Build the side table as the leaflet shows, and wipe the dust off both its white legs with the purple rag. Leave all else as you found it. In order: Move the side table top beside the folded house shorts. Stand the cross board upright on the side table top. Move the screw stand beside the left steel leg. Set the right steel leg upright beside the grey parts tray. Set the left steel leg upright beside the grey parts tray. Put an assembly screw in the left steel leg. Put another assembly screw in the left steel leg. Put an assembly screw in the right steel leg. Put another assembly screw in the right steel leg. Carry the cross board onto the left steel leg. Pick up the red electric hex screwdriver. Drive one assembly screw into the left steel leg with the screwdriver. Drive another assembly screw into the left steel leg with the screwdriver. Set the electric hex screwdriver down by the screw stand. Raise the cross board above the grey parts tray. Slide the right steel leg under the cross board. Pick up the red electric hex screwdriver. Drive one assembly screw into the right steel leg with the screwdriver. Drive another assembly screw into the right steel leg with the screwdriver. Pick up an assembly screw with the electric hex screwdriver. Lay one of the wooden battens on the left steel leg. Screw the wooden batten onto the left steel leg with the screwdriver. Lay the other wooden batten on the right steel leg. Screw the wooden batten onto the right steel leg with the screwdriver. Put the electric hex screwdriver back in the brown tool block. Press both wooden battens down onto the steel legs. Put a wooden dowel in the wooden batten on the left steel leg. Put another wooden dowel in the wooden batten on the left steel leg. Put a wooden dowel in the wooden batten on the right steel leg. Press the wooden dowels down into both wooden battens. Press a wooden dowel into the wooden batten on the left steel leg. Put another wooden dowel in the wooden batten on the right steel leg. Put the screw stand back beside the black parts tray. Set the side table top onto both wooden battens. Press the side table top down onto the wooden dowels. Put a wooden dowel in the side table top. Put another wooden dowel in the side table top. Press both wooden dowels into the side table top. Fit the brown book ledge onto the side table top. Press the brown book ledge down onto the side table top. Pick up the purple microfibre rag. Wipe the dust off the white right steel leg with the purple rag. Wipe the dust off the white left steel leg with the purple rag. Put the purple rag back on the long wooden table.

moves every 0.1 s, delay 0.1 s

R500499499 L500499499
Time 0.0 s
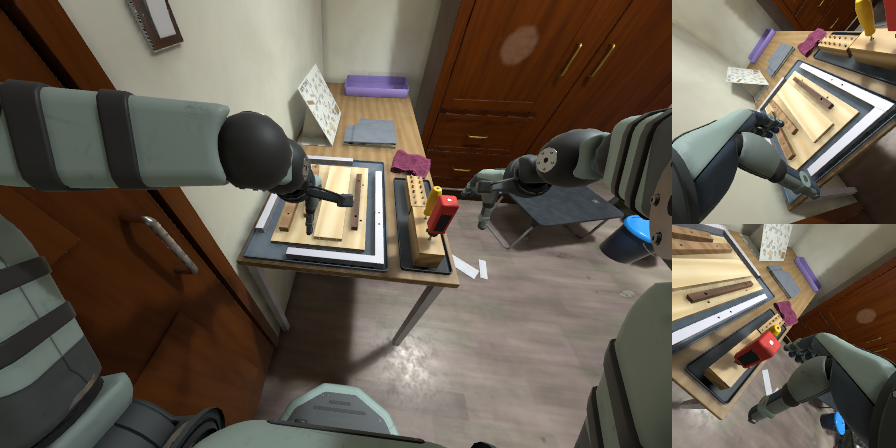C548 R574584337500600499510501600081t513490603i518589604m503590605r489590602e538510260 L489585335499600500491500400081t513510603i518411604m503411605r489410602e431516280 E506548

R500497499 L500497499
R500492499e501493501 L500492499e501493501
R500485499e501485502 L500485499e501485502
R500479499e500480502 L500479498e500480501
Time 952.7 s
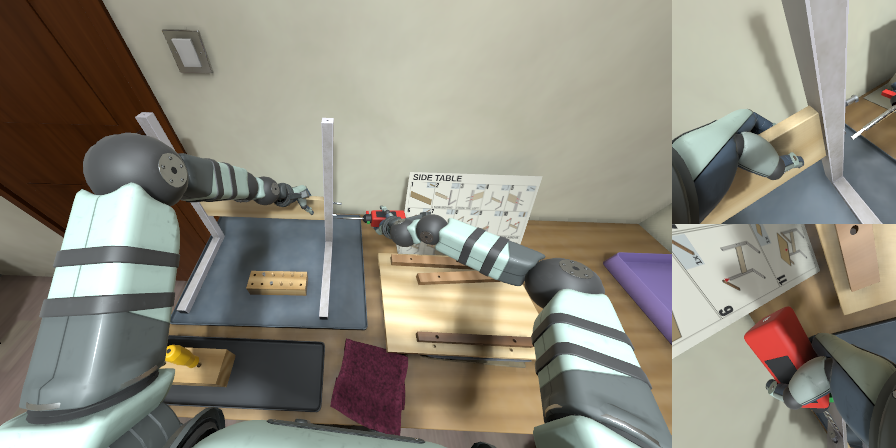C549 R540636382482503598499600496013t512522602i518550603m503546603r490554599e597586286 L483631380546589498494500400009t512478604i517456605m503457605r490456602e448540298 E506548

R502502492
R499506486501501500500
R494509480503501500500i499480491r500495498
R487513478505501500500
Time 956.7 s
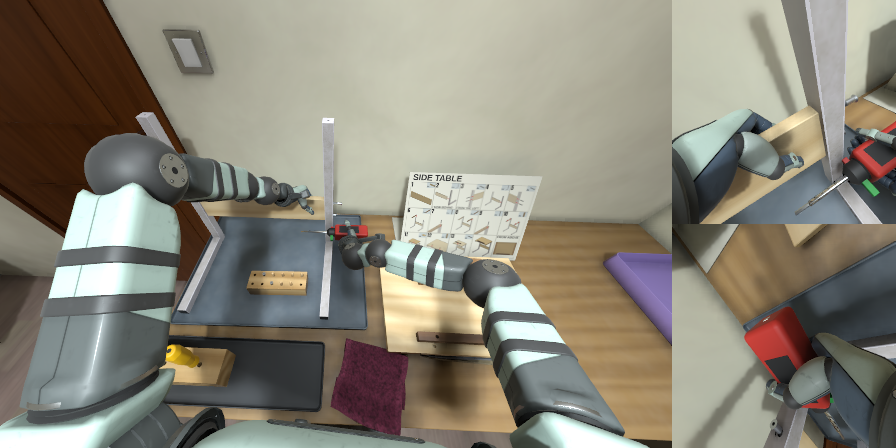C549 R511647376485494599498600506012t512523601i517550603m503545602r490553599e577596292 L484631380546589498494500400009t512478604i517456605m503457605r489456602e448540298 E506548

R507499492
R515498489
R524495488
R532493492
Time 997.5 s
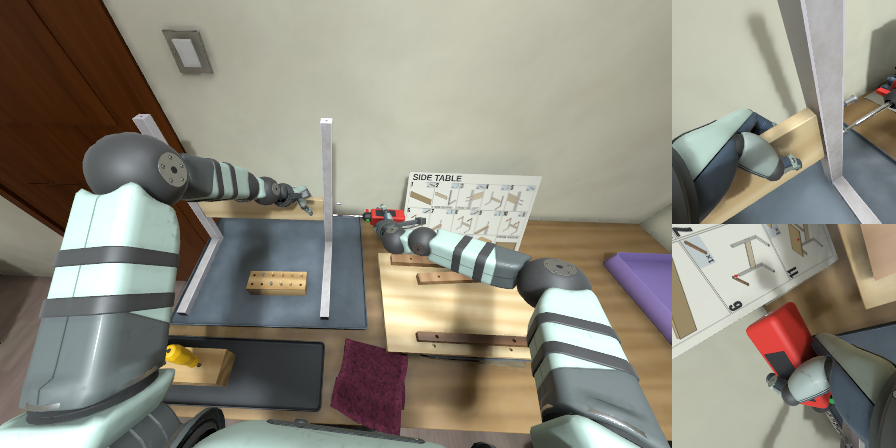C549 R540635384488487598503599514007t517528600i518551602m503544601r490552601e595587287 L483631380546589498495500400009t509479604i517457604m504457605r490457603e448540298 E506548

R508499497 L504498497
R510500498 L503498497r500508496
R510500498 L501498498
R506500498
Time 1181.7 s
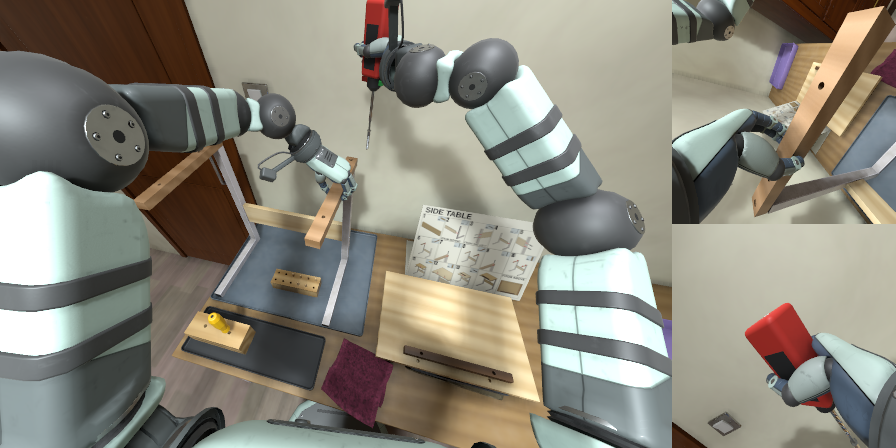C548 R513525386426509567567498574006t516528600i518550602m504543601r490550601e578553297 L501586351508596527405500530025t513479604i520441605m505441605r492464547e453520288 E506548

Lt501487497i499505499
hold
Lt501488497
hold
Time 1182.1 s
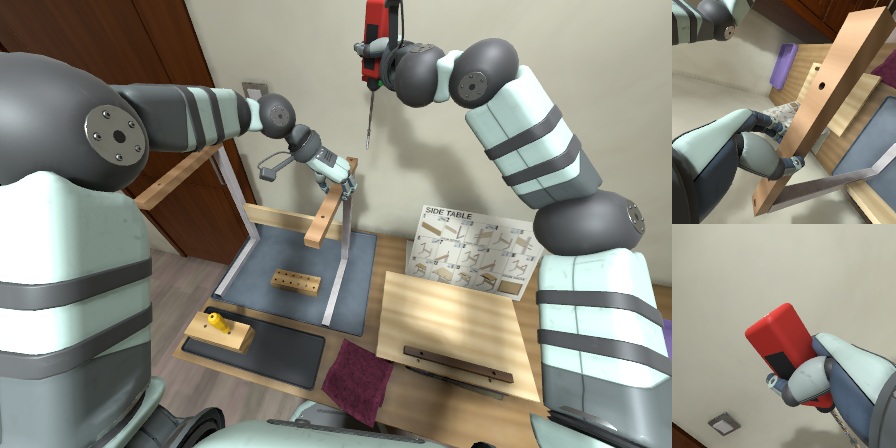C548 R513525386426509567567498574006t516528600i518550602m504543601r490550601e578553297 L501586351508596527405500530025t513479604i520441606m505441605r492464547e453519288 E506548

hold
L500499498501499500500t501486497i499506499
Lt501485496m500507498
L500498498500499500500i500507499
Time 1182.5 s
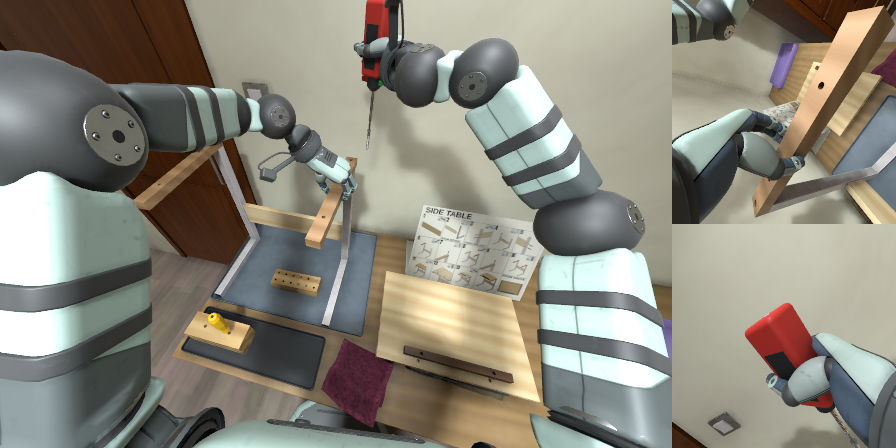C548 R513525386426509567567498574006t516528600i518550602m504543601r490550601e578553297 L501586351508596528404500530025t513479604i520441606m505441605r492464547e454519287 E506548

Lt500486496
Lt500487497m499507498
L499500498t500489497i499506499m499506498
L499501498t500490498i499505499
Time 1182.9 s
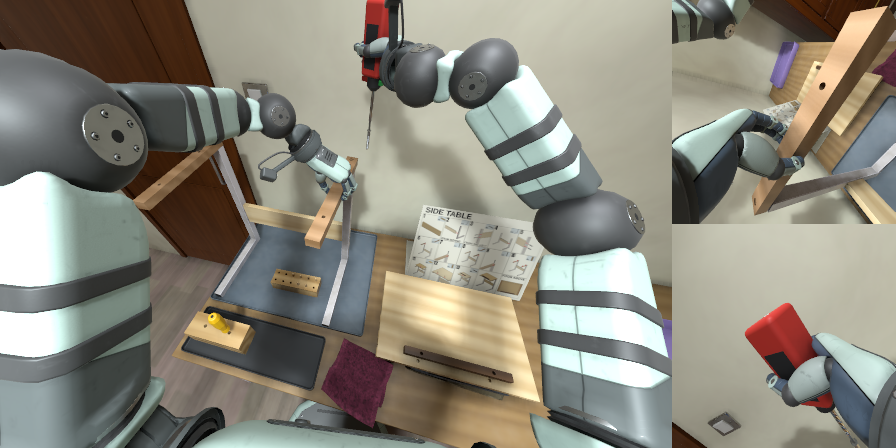C548 R513525386426509567567498574006t516528600i518550602m504543601r490550601e578553297 L501586351508596527404500529025t513479604i521441606m505441605r492464547e454519287 E506548

L500501498t500491498i499504499m500505498
L500501498t500492498
L500501498m500504499
Lt501490498m500505499
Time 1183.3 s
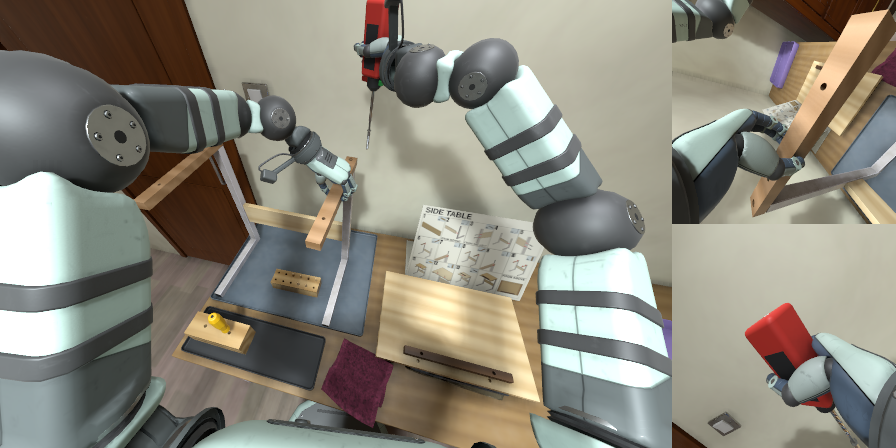C548 R513525386426509567567498574006t516528600i518550602m504543601r490550601e578553297 L501587351508596527404500529026t513480604i520441606m505441605r492464547e454519287 E506548

Lt501486496i499505498m500506498
Lt501485496i499506498m500507498
Lt501485496i499507499
Lt501481494i499510498m499510497
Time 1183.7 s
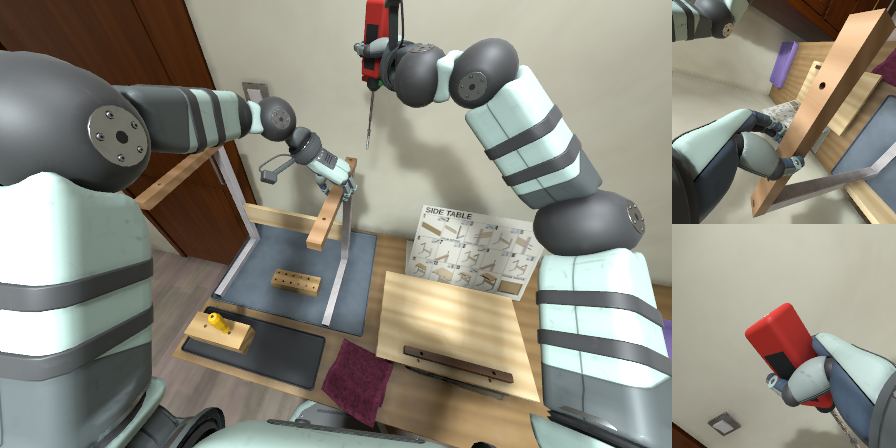C548 R513525386426509567567498574006t516528600i518550602m504543601r490550601e578553297 L501587351508596527404500529025t513479604i520441605m506441605r492464547e454519287 E506548

Lt502479493m499511496
Lt501481494m499510496
Lt501482495m500509497
Lt501484495i500509498
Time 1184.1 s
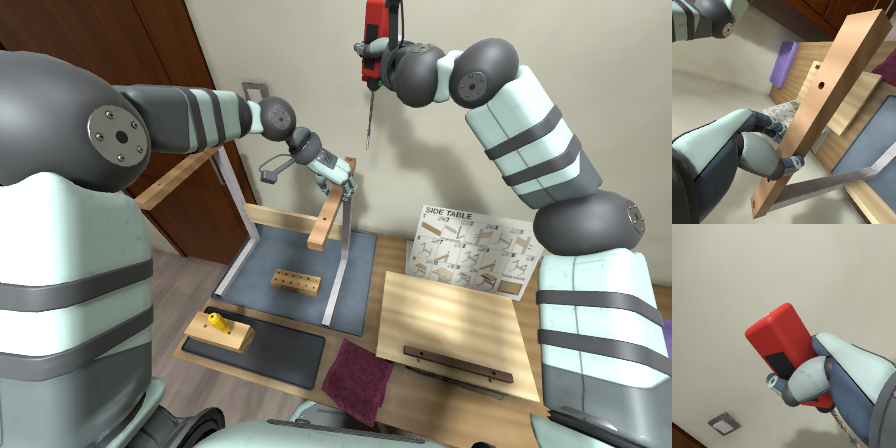C548 R513525386426509567567498574006t516528600i518550602m504543601r490550601e578553297 L501587351508596527404500529025t513479604i520441606m505441605r492464547e454519287 E506548

Lt501485496i500507498m500507498
R498499498i499478490m500496498 Lt501487497
R496500499 Lt500488497i499506499m500506498
R492503500 Li499505499
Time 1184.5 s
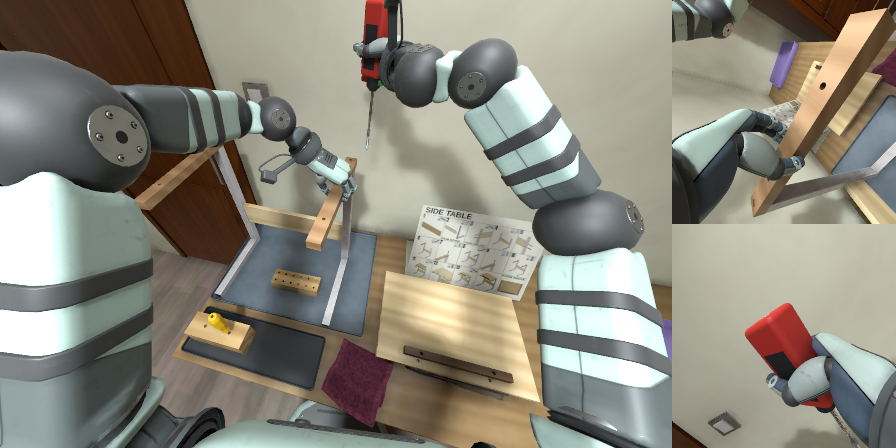C548 R512525386426509567567498575006t516528600i517550602m503543601r490550601e578553297 L501587351508596527404500529025t513479604i520441605m505441605r492464547e454519287 E506548

R488506501
R486507502500499499500 Lt501488497
R485507502
R486508501 Lt501487497i499506499m499507498
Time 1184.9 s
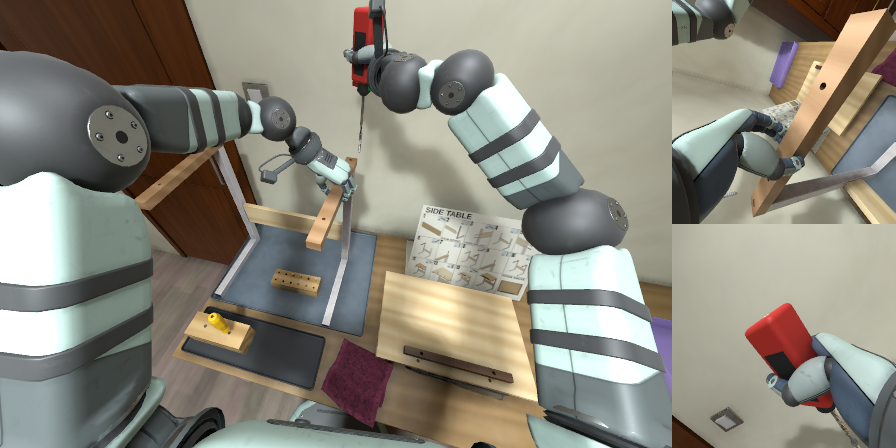C548 R506529388425510566566497575006t516528600i517550602m503543601r490550601e574554298 L501587351508596527404500529025t513479604i520441606m506441605r492464547e454519287 E506548

R490508500
R494507499 Lt501486497i499507499
R496505499
R498504498 Lt500487497
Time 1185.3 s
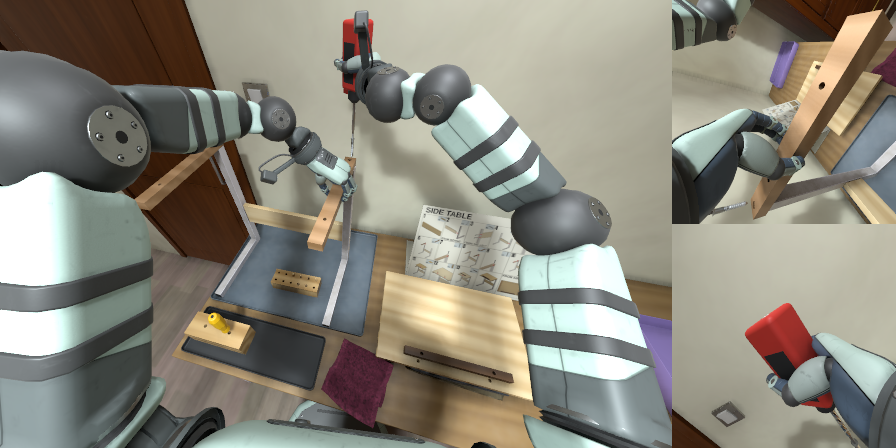C548 R503532389425510566566497575006t516528600i517550602m503543601r490550601e572555299 L501587351508596527404500529025t513479605i520441606m505441605r492464547e454519287 E506548

L500499498t500489497i500506498m500506498
Lt500491498i500505499m500505499
R500498498 Lt500492498i500504499m500504499
Lt500491498
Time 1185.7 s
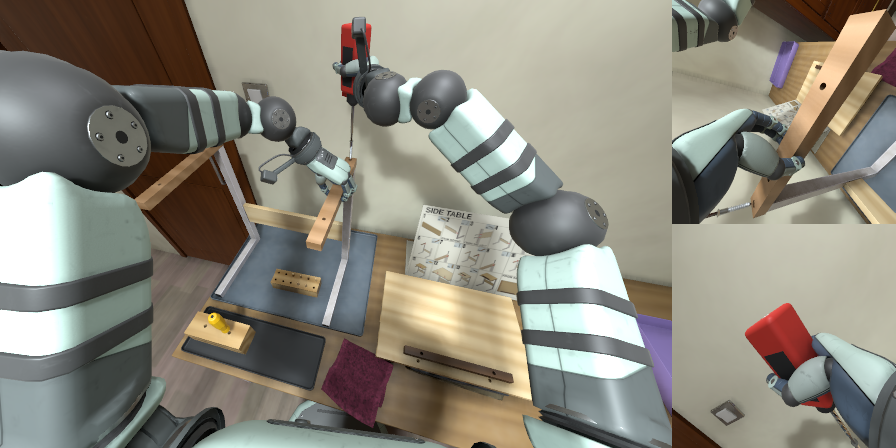C548 R503533389425510566566497575006t516528600i517550602m503543601r490550601e572556299 L501587351508596527404500529026t513479605i520441606m505441605r492464547e454519287 E506548

Lm500505498
Lt500490498
hold
Lt500489497i500505499
hold
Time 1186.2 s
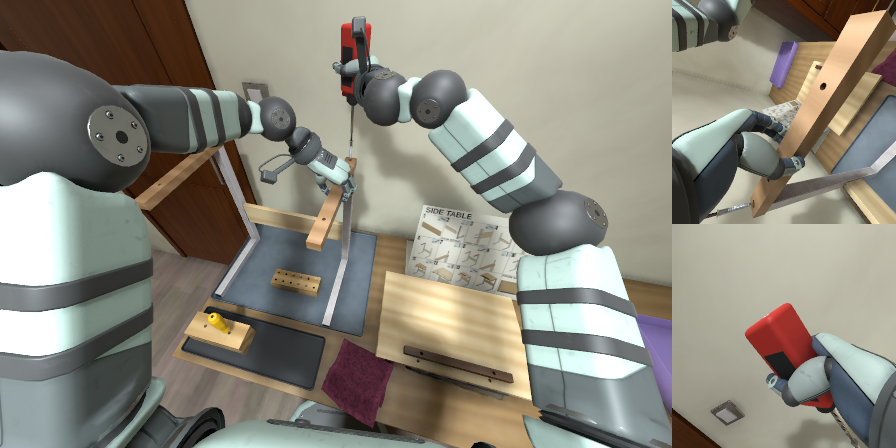C548 R503533389425510566566497575006t516528600i517550602m503543601r490550601e572556299 L501587351508596527404500529026t513479605i520441606m505441605r492464547e454519287 E506548

Lt500488497m500506498
Lt501487497i499506499m500507498
Lt501485496i499507498m500508498
R500499498
R500500498 Lt501486496
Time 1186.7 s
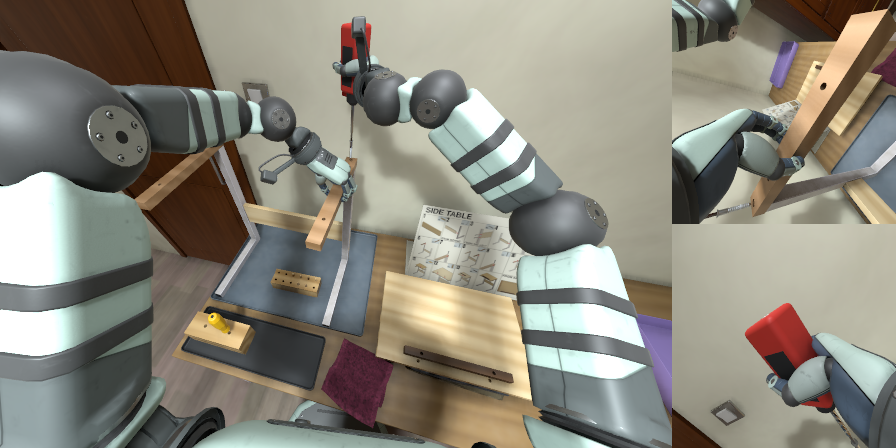C548 R503533389425510566566497575006t516528600i517550602m503543601r490550601e572556299 L501587351508596527404500529025t513479604i520441606m505441605r492464547e454519287 E506548

R501501498
R501501498
R500502498 Lt501484496
R500503498 Lm499508497
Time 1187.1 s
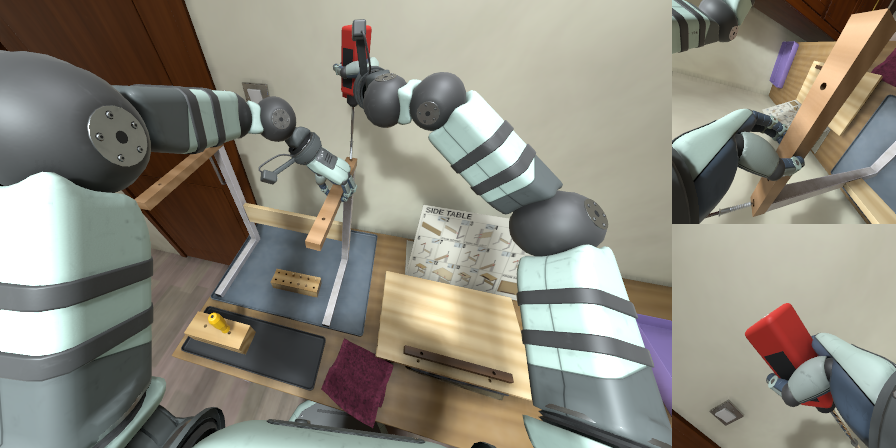C548 R503534389425510566566497575006t516528600i517550602m503543601r490550601e573556299 L501587351508596527404500529025t513479604i520441605m505441605r492464547e454519287 E506548

R500504498 Li499507498
R500505498
R500506498
R501506498
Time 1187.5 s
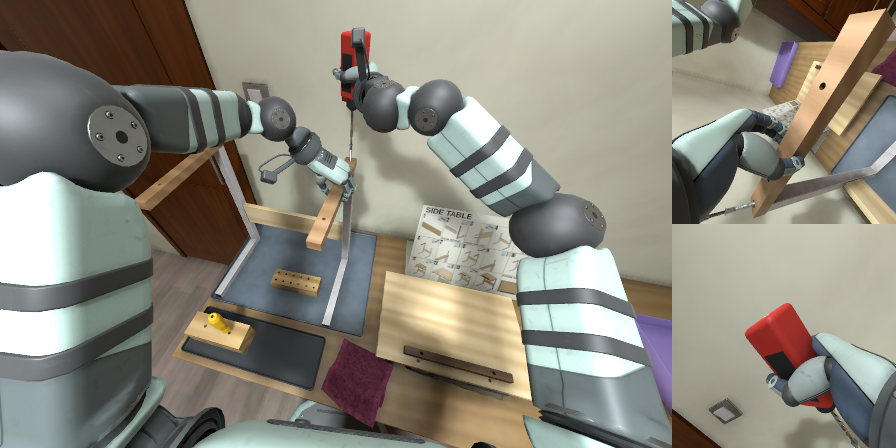C548 R503536389425510566566497575006t516528600i517550602m503543601r490550601e573557299 L501587351508596527404500529025t513479604i520441605m505442605r492464547e454519287 E506548

R500505498
R500504498
R500503497 Lt501483495
R501501497
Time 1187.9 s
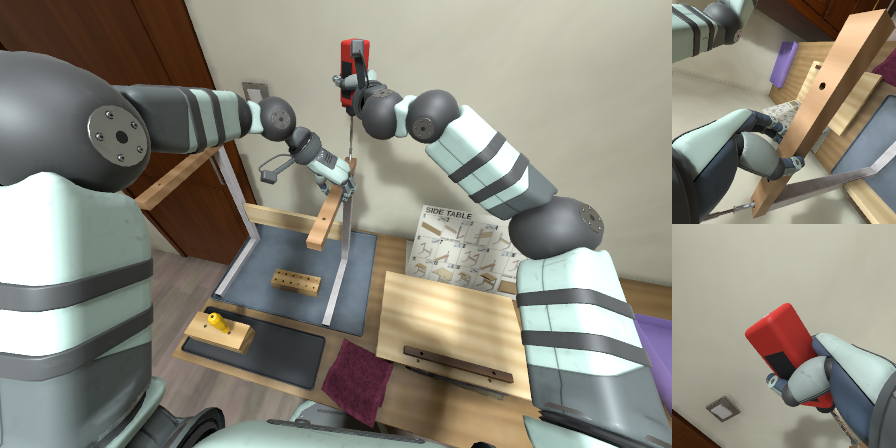C548 R503539389425510566566497575006t516528600i517550602m503543601r490550601e574559299 L501587351508596527404500529025t513479604i520441605m505442605r492464547e454519287 E506548

R500501498
R500502498 Li499508499m500508497
R500503498 Lt501482495
R500503498
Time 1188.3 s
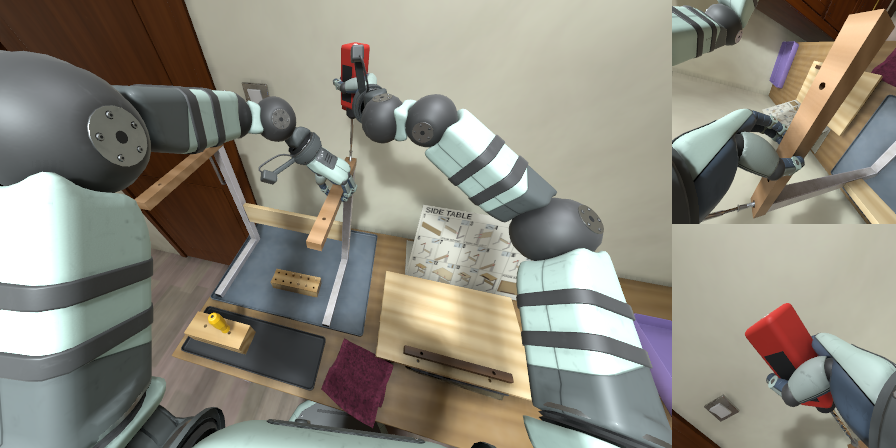C548 R503541389425510566566497575006t516528600i517550602m503543601r490550601e575560299 L501587351508596527404500529025t513479604i520441606m505441605r492464547e454519287 E506548

R500503498 Lt501484495
R500504498 Lt501486496i499507498m500507497
R500505499 Lt501488497i499506499m500506498
hold
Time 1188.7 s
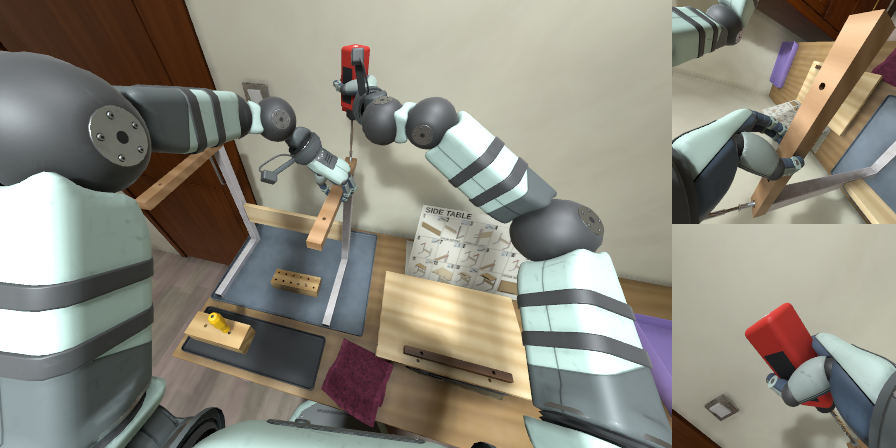C548 R503541389425509566566497575006t516528600i517550602m503543601r490550601e575560300 L501587352508596527404500529025t513479604i520441606m505441605r492464547e454519288 E506548

R500506500
R500506500500500500500
R500506500
hold
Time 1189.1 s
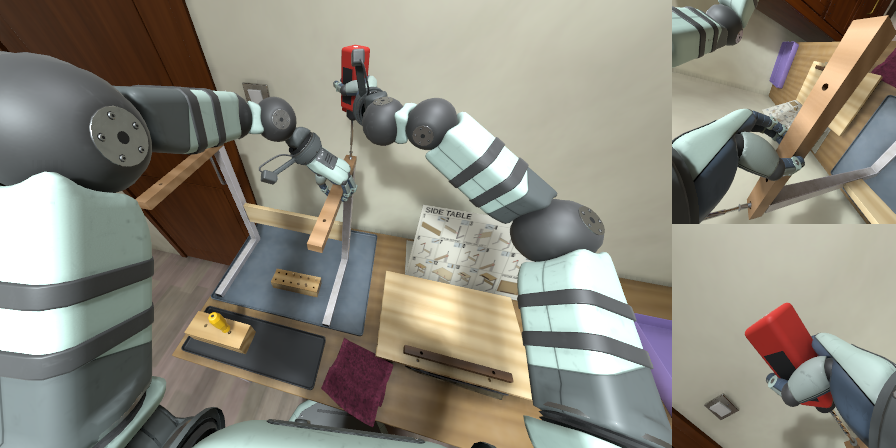C548 R503541389425509565565497576006t517528600i517550602m503543601r490550601e576560300 L501587352508596527404500529025t513479604i519441606m505441605r492464547e454520288 E506548

Lt500489498i500505499
Lm500505499
R500505499 Lt500490498
hold
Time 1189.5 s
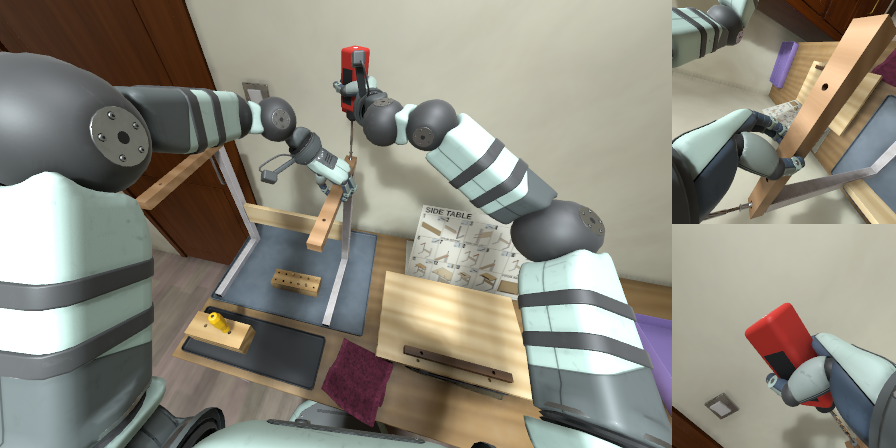C548 R503542389425509565565497576006t517528600i517550602m503543601r490550601e576560300 L501587352508596527404500529026t513479605i520441606m505441605r492464547e454520288 E506548

Lt500492498i500504499
R500504500 Lt500493499m500504499
R500504500 Lt500494499i500503499r500500501
R500504499 Lm500503499r500500502
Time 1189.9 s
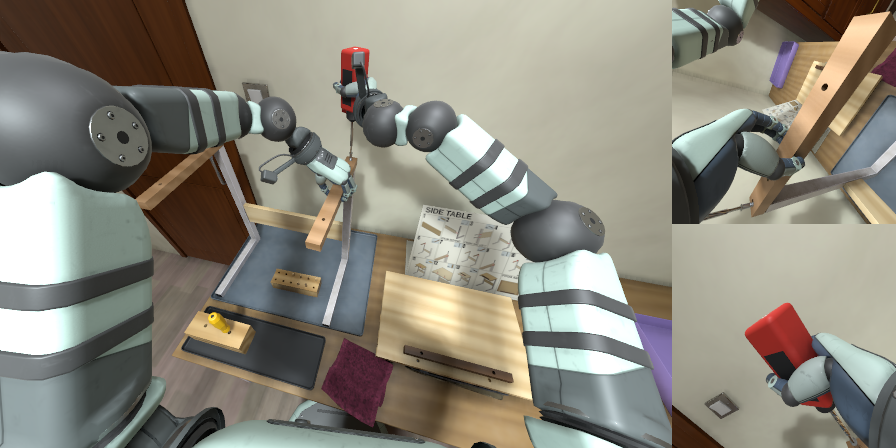C548 R503542389425509565565497576006t517528600i517550602m503543601r490550601e576560300 L501587352508596527404500529026t513480605i520441606m505441605r492464547e454519288 E506548

Lr500501502
Lt501492498
Lt501491498i499504499m500504499
Lt501490497r500499499
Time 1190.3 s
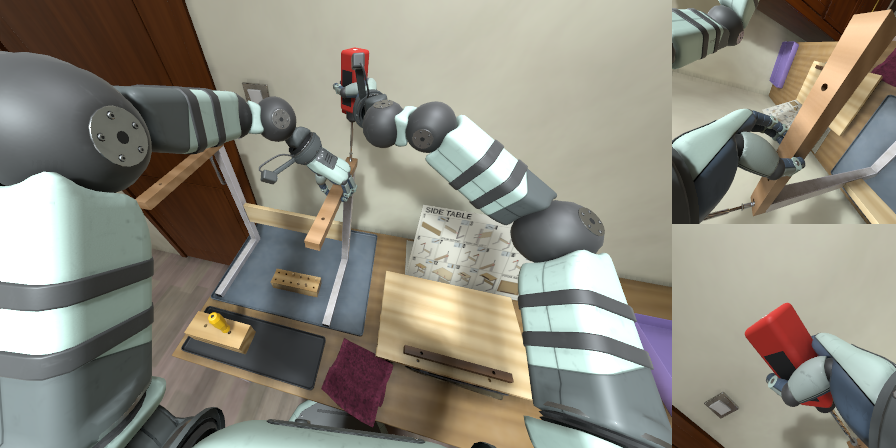C548 R503542389424510565565497576006t517528600i517550602m503543601r490550601e576561300 L501587352508596527404500529026t513480605i520441606m505441605r492465549e454519288 E506548

R501503499 Lt501488497i499506499m500506498
Lt501486496i499507498m499507497
Lt501483495i499509498m499509497r500500499
Lt501482495
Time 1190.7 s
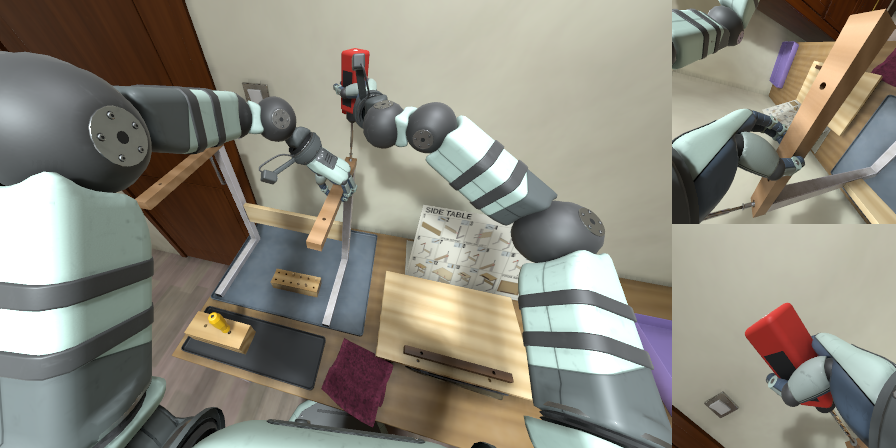C548 R503542389424510565565497576006t517528600i517550602m503543601r490550601e576561300 L501587352508596527404500529025t513479604i520441605m505441605r492464548e454519288 E506548

Lt501480494i499510498m500510497
R500502499
Rt502535481m501496499r500497499 Lt501481495i499509498m500509497
R500501499 Lt501483495i499508498m500508497r500499499
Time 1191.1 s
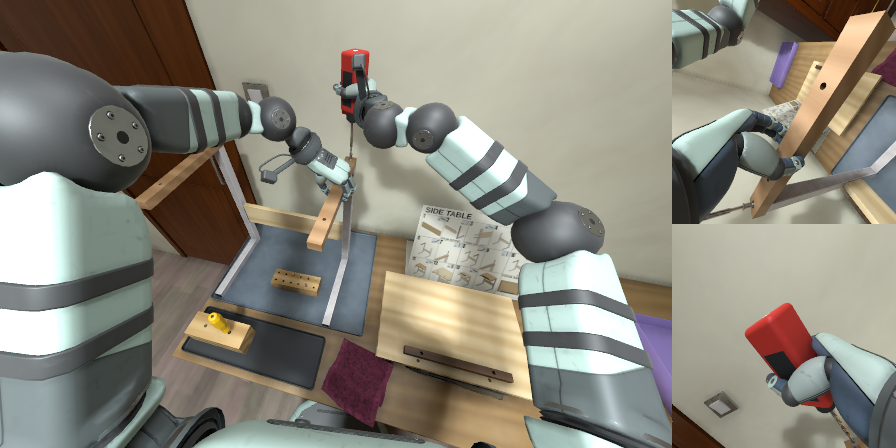C548 R503543389424510565565497576006t516528600i517550602m503543601r490550601e576561300 L501587352508596527404500529025t513479604i520441606m505442605r492464547e454519288 E506548

R500499499e496505502 Lt501485496i499507498m500507497
R501498499e497504501 Lt501488497i499506499m500506498
Lt501489497i500505499
R501497498
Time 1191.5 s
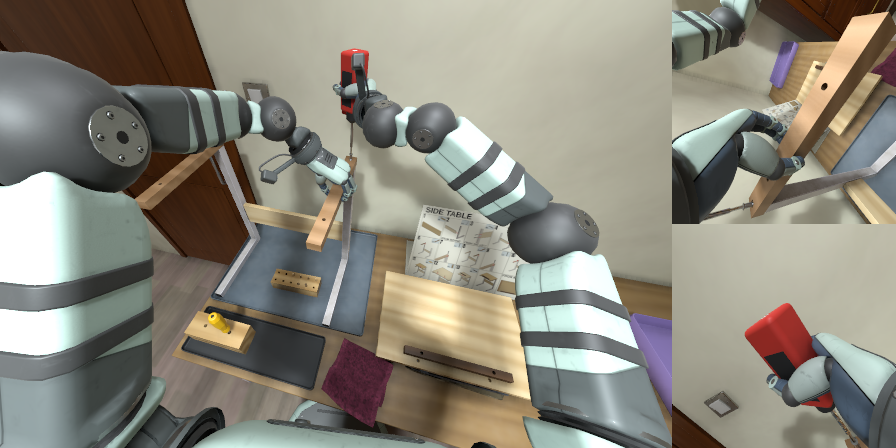C548 R503542389424510565565497576006t516528600i517550602m504543602r490550601e576562300 L501587352508596527404500529025t513479604i520441606m506441605r492463547e454519288 E506548

Lm499505499
Lt500487497i499506499m499506498
Lt501486496i499507498m499507497
Lt501485496
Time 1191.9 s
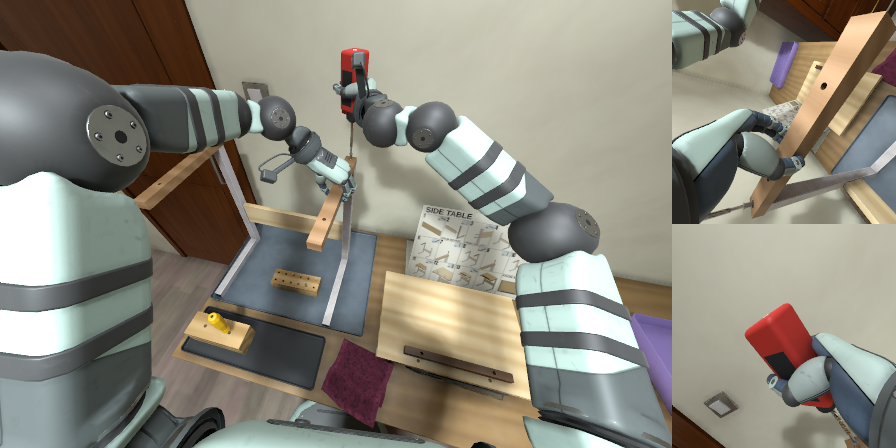C548 R503542389425509565565498576006t515528600i517550602m504543602r490550601e576562300 L501587351508596527404500529025t513479604i520441606m505441605r492463547e454519287 E506548

Lm500507498
Lt501481495i499509498m500509498
Lt501480494i499510498m500509497
L500498499m500510497
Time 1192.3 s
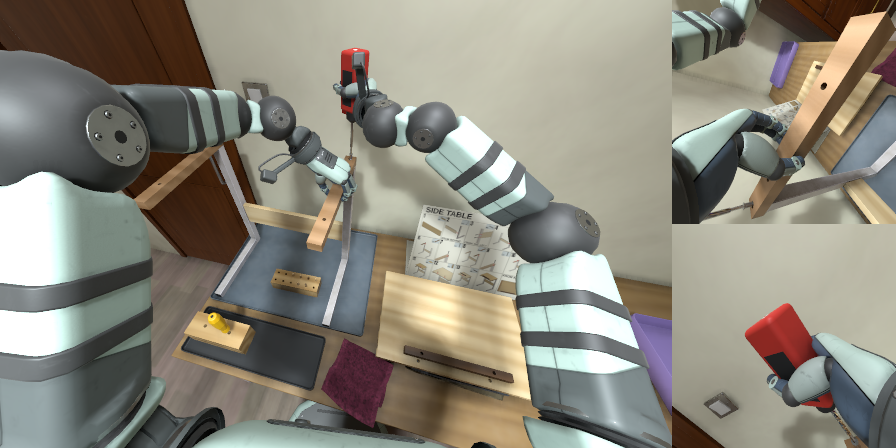C548 R503542389425509565565498576006t515528600i517550602m504543602r490550601e576562300 L501587351508596527404500529025t513479604i520441605m505441605r492463547e454519287 E506548

R500499498 L500497499t501483495i499509498m500509497
L500496498t501485496i499508498m500508497
L501496498t500487497i499507499m499507498
Rt504534480m500496497 L501496498t500488497i499506499m499506498
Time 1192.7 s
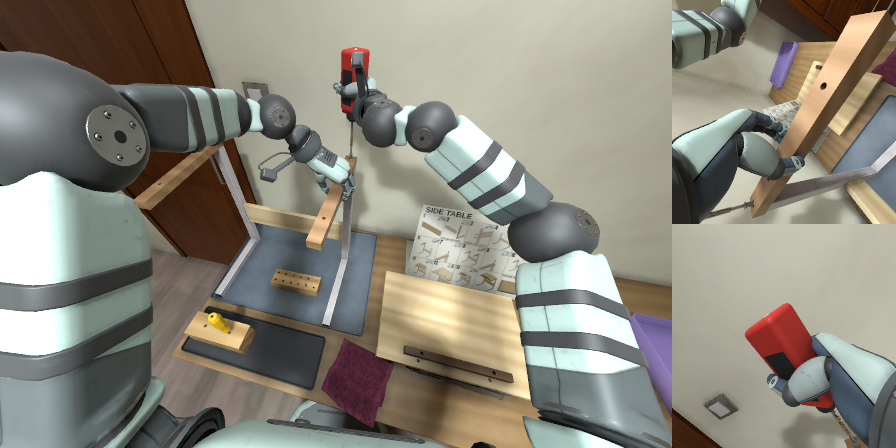C548 R503542389425509566566497575006t515528600i517550602m504543602r490551601e575561300 L501586352508596527404500529025t513479604i520441606m506441605r492463547e454519287 E506548

L500496498t500489497i499505499
L500496498t500490498m500505499
Lt500491498i500504499
hold
